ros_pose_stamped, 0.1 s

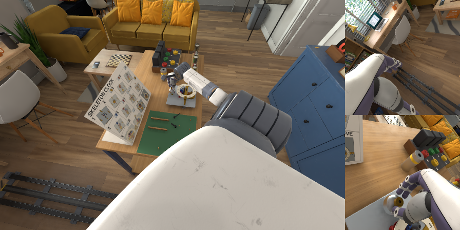R 520 -589 103, 0 0 -100, 88 -47 0, 24, tips 16 26 125, 24 65 125, 6 65 125, -10 40 66, -21 39 60. L 540 151 492, 0 0 -100, -100 0 0, 96, tips 15 12 123, 21 -106 124, 4 -106 125, -13 -107 122, -28 -104 102. Base. Head -52 55. Camera 95 -57 738, 36 -45 -82, -78 -62 0
right_pose: {position: {x: 0.5203, y: -0.5888, z: 0.1026}, orientation: {x: 0.858, y: 0.514, z: 0.000, w: 0.000}}
right_gripper: {position: 0.0238}
right_thumb: {thumb_x: 0.0156, thumb_y: 0.0263, thumb_z: 0.1247}
right_index: {index_x: 0.0239, index_y: 0.0650, index_z: 0.1251}
right_middle: {middle_x: 0.0062, middle_y: 0.0651, middle_z: 0.1253}
right_ring: {ring_x: -0.0096, ring_y: 0.0404, ring_z: 0.0663}
right_little: {little_x: -0.0214, little_y: 0.0391, little_z: 0.0599}
left_pose: {position: {x: 0.5397, y: 0.1508, z: 0.4925}, orientation: {x: 0.707, y: -0.707, z: 0.000, w: 0.000}}
left_gripper: {position: 0.0960}
left_thumb: {thumb_x: 0.0151, thumb_y: 0.0120, thumb_z: 0.1231}
left_index: {index_x: 0.0211, index_y: -0.1056, index_z: 0.1242}
left_middle: {middle_x: 0.0040, middle_y: -0.1062, middle_z: 0.1253}
left_ring: {ring_x: -0.0125, ring_y: -0.1069, ring_z: 0.1215}
left_little: {little_x: -0.0281, little_y: -0.1044, little_z: 0.1022}
base: {forward: 0.0000, left: 0.0000, turn_left: 0.000}
head: {pan: -0.901, tilt: 0.959}

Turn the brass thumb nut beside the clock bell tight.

right_pose: {position: {x: 0.5219, y: -0.5876, z: 0.1036}, orientation: {x: 0.858, y: 0.514, z: 0.000, w: 0.000}}
right_gripper: {position: 0.0227}
right_thumb: {thumb_x: 0.0149, thumb_y: 0.0277, thumb_z: 0.1239}
right_index: {index_x: 0.0239, index_y: 0.0650, index_z: 0.1250}
right_middle: {middle_x: 0.0062, middle_y: 0.0652, middle_z: 0.1253}
right_ring: {ring_x: -0.0095, ring_y: 0.0402, ring_z: 0.0656}
right_little: {little_x: -0.0212, little_y: 0.0391, little_z: 0.0600}
left_pose: {position: {x: 0.5393, y: 0.1507, z: 0.4929}, orientation: {x: 0.707, y: -0.707, z: 0.000, w: 0.000}}
base: {forward: -0.0001, left: 0.0000, turn_left: 0.000}
